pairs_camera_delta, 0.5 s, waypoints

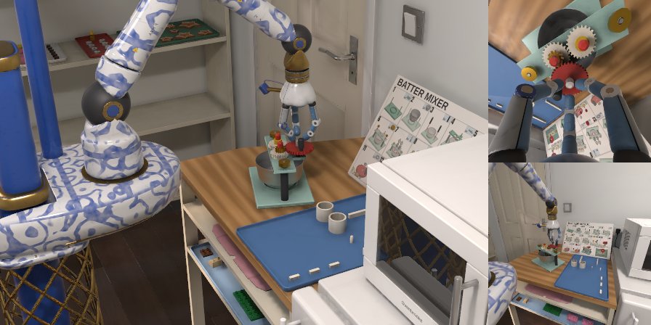R 139 -74 1865, 5 88 46, 80 -31 50, 22, tips 0 -19 146, 16 9 146, -17 9 147. Base. Camera 1753, -4 -89 -45

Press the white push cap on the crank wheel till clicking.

position x=+0 y=+0 z=+0 rotation rx=-0.1 ry=-0.1 rz=+0.1 grip=-9 thumb thumb_x=+0 thumb_y=+4 thumb_z=+0 index index_x=-4 index_y=-2 index_z=+0 middle middle_x=+4 middle_y=-2 middle_z=+0 | base forward=+0 left=+0 turn_left=+0.0
